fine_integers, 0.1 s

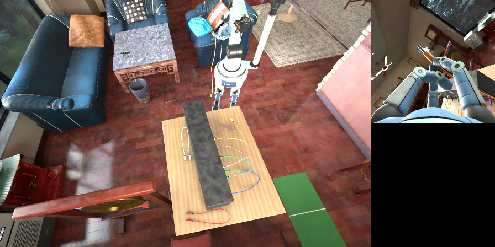R 303 -134 636, 75 -64 16, 12 -10 -99, 14, tips 0 28 102, 7 4 146, -7 5 146. Base. Camera 1309 -20 1254, -47 -20 -86, -24 97 -9
30319,-13425,63574,-7221,15474,-18160,1350,0,2824,10190,669,419,14576,-672,455,14587,0,0,0

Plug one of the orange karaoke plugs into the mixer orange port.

30259,-13496,63587,-7214,15480,-18161,1769,0,2820,10192,-1104,256,13580,1097,318,13608,-725,2905,-125
